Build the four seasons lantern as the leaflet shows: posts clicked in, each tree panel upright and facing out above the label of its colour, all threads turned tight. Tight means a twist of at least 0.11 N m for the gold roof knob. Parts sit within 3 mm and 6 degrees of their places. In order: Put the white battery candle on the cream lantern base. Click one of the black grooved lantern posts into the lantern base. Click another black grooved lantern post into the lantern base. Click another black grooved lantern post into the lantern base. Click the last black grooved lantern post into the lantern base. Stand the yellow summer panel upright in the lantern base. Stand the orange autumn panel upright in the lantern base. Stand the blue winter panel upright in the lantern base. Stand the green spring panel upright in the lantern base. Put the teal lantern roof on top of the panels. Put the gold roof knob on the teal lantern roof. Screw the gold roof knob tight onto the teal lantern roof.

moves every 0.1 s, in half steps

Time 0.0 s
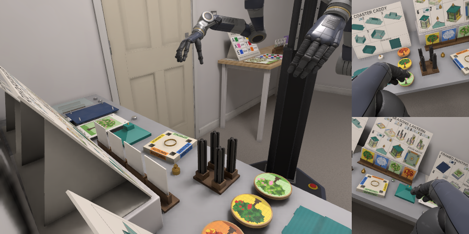C526 R520548496499592461426473438096t515488623i521606624m504606625r487607622l472604602e610528557 L588539404471593524557497582096t515512623i521394624m504394625r487393622l472396602e660550443

R503498500 L503500500
B503498498
B510494494
B521489488
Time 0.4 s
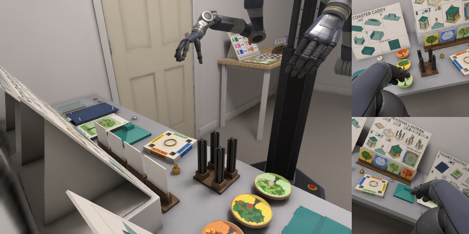C526 R518548496498592461425472439096t515488623i521606624m504606625r487607622l472604602e608528556 L585539404471592524558497582096t515512623i521394624m504394625r487393622l472396602e658550442

B531483482
B539478477
B546474473
B551471469
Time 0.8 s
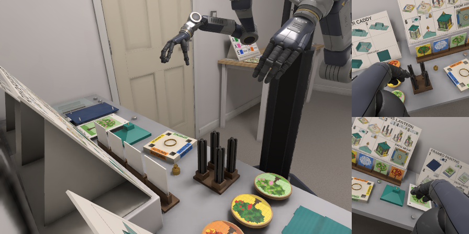C526 R500548494495592461421473445096t515488623i521606624m504606625r487607622l472604602e596528548 L560539396473592527564497577096t515512623i521394624m504394625r487393622l472396602e638550431

B554469467
B555468467
L501498502 B554468467
R501500502 B552470468
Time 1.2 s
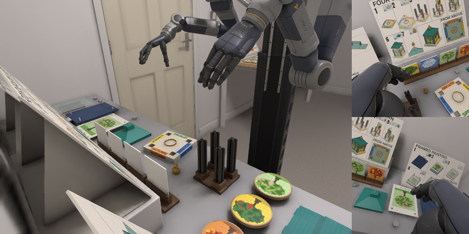C526 R476548494491592462416473454096t515488623i521606624m504606625r487607622l472604602e578528538 L525539391476593529571496570096t515512623i521394624m504394625r487393622l472396602e607550417

B548473471
B542476475
B534481480
B525486485
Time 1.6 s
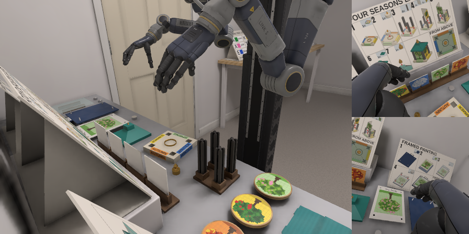C526 R458549496489592463412473460096t515488623i521606624m504606625r487607622l472604602e563528532 L500539389478593531576496565096t515512623i521394624m504394625r487393622l472396602e582550409

B515491491
B506497496
hold
hold
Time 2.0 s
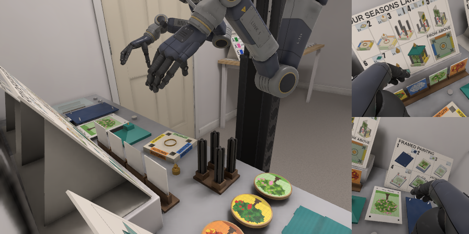C526 R457548496488592463412473461096t515488623i521606624m504606625r487607622l472604602e560528531 L498539390478593531577497564096t515512623i521394624m504394625r487393622l472396602e577550407

hold
hold
hold
hold
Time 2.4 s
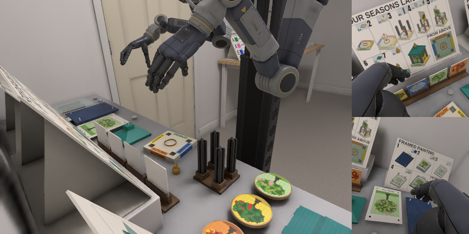C526 R456549496488592463412473461096t515488623i521606624m504606625r487607622l472604602e559528531 L497539389478593531577496564096t515512623i521394624m504394625r487393622l472396602e577550407

hold
hold
hold
Lr500503501
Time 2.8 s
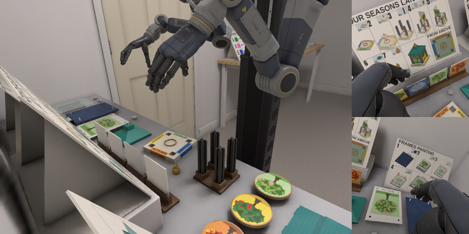C526 R457548496488592463412473461096t515488623i521606624m504606625r487607622l472604602e559528531 L498539389478593531577496564096t515512623i521394624m504394625r487393622l472396602e577550407

Li501500500m501500500r500525500l501510505
Li502500500m502500500r501555484l504540505
Lr502559458l507562484
Li502500500r502539446l506553457
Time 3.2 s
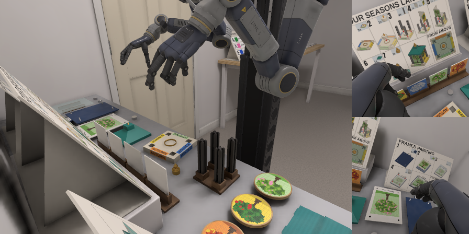C526 R457548496488592463412473461096t515488623i521606624m504606625r487607622l472604602e559528531 L498539389478593531577496564096t515512623i523395624m506394625r489455594l477449599e577550407

Ll503525456
Lr501502484l500503472
Lr501500496l500499493
Ll501500498
Rr500498500 Ll501500498
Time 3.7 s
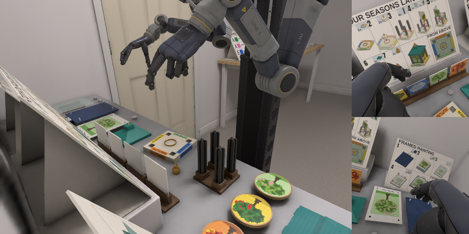C526 R457548496488592463412473461096t515488623i521606624m504606625r487607622l472604602e559528531 L498539389478593531577496564096t515512623i524395624m506394625r490460567l479462562e577550407

Ri501500500m501500500r500475500l501490505
Ri502500500m502500500r501445484l504460505
Rr502440459l507438484
Ri502500500r503461446l506447457
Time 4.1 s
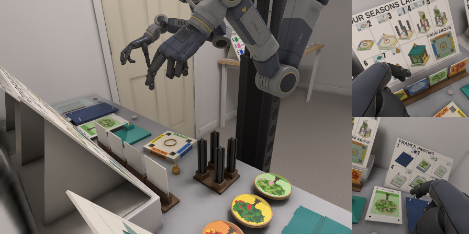C526 R457548496488592463412473461096t515488623i523605624m506606625r489545594l477551599e559528531 L498539389478593531577496564096t515512623i524395624m506394625r491460566l479461560e577550407

Rl503475456
Rr501499484l500497475
Rr500500496l500502492
R500500497501498502500l500501496 L505502496t500495501i500508501m500505500
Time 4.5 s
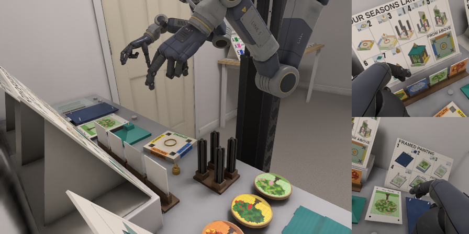C526 R457548496488592463412473461096t515488623i524605624m506606625r490540567l478539563e559528531 L498539389478593531577496564096t515512623i524395624m506394625r491460566l479461560e577550407

R494500482507490503500l501500496 L512510482496506498500t500488501i500515501m500512500
R487502465515480507500l500500498 L522518462490514497500i500514500m500512500
R477504445523466511500 L532530442486520495500t500487500i500511500m500512500
R471506429528458515500 L542540428483524493500t500487500i500510500m500512500
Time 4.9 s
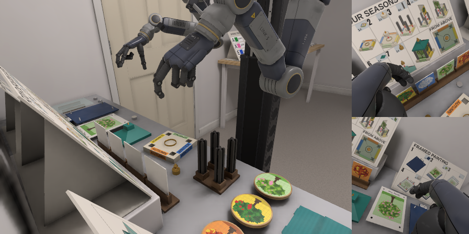C526 R452549487489596473424475441096t515488623i524605624m506606625r490540567l478539560e551528536 L503544379485595526584499555072t515497624i524412625m506409625r491460566l479461560e580550406

R469508423532454517500 L544544421480526492500t500488500i500506500m500512500
R468508422531452519500l501500500 L546544420480528492500t500494500i500505500m500505500
R470508421526452523500 L546542420480528492500t500499500i500501500
R471508422523454525500 L548544419480528492500t500492500i500505500m500503500r500500498l500500499
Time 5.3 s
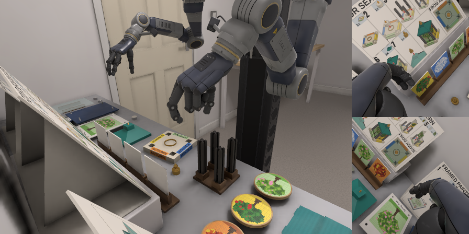C526 R444552470481598490454482413096t515488623i524605624m506606625r490540567l479539560e526528543 L513555361495599513593500536057t515489624i524418625m506416625r491460566l479461560e583551404

R472508424521454529500 L548544419480528492500t499500500i500501500m500501500r499500500
R474508423518452532500 L547544422480528492500t500492500i500505500m500505500r499500499
R475510427516454533500 L547544422478526494500t500502500i500498500m501500500r500500501
R476512436515456531500 L549544421478526494500t500502500
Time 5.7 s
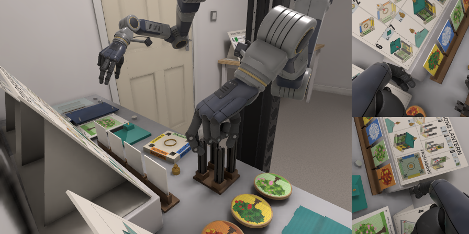C526 R437554454462592494491490401096t515488623i524605624m506606625r490540567l479539560e506527542 L523565342501600498599499516049t515485624i524421625m506419625r490460566l479461559e584551401

R487518458510466525500 L549544421479528498500m500499500
R497520482504478516500 L549544421478528504500i500499500
R502510496501488509500 L550544422476528505500l500500501
L552544421478528504500
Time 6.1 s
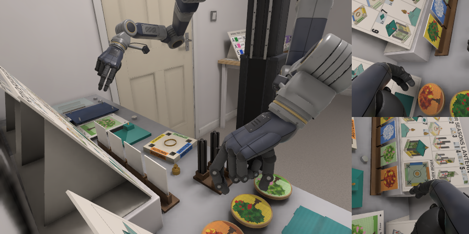C526 R435557450454588491507494400096t515488623i524605624m506606625r490540567l479539560e500526541 L533575324497598482600502494054t515488624i524419625m506419625r490460566l479461560e585550396

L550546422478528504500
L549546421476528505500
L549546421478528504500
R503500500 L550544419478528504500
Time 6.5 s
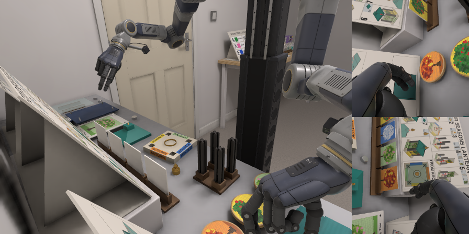C526 R435557450454588491507494400096t515488623i524605624m506606625r490540567l479539560e500526541 L543585305489594468596502473054t515488624i524419625m506419625r490460566l479461560e586547386

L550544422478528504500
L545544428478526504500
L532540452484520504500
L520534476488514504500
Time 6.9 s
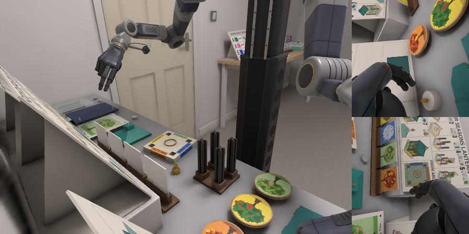C526 R435557450454588491507494400096t515488623i524605624m506606625r490540567l479539560e500526541 L550595291479589458590501457054t515488624i524419625m506419625r490460566l479461560e589540373

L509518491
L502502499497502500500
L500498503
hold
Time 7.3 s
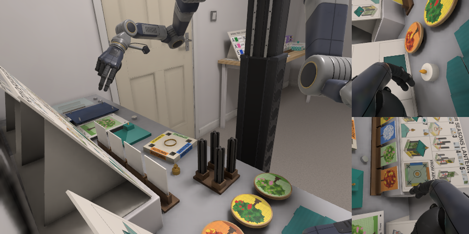C526 R435557450454588491507494400096t515488623i524605624m506606625r490540567l479539560e500526541 L551596290478588457589500455054t515488624i524419625m506419625r490460566l479461560e589539372

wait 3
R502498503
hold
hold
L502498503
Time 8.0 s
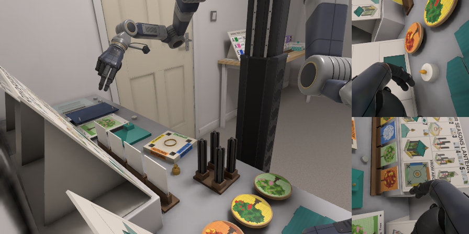C526 R435557450454588491507494400096t515488623i524605624m506606625r490540567l479539560e500526541 L551596291478588457589500455054t515488624i524419625m506419625r490460566l479461560e589539372

L500490510
L495484524
L487492547
L480506564
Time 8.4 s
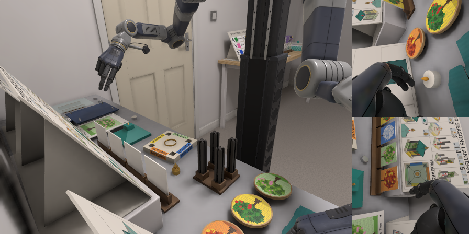C526 R435557450454588491507494400096t515488623i524605624m506606625r490540567l479539560e500526541 L549594296478588457589500455054t515488624i524419625m506419625r490460566l479461560e589543378

L483510559
L489508543
L495504521
L499502506
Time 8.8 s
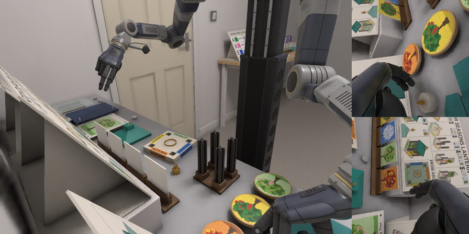C526 R435557450454588491507494400096t515488623i524605624m506606625r490540567l479539560e500526541 L546596305479588457589500455054t515488624i524419625m506419625r490460566l479461560e589547387

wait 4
L503498500
hold
L503498500
hold
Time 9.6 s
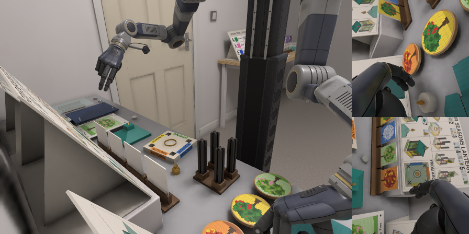C526 R435557450454588491507494400096t515488623i524605624m506606625r490540567l479539560e500526541 L546596305478588457589500455054t515488624i524419625m506419625r490460566l479461560e589547387

hold
L500516500t500497500i500503500m500503500
L499534496t501492500i500504500r500500499l500500499
L499536491t500497500i500503500
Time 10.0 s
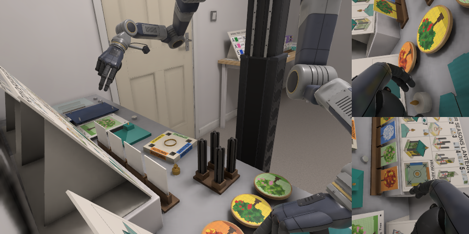C526 R435557450454588491507494400096t515488623i524605624m506606625r490540567l479539560e500526541 L546601305478588457589500455047t515483624i524422625m506421625r490460566l478461560e589547386

L497532492t500491499i500504500m500505499
L499518496t500502500i500499500m501500500
Li500499500m500499500
Lr500500501
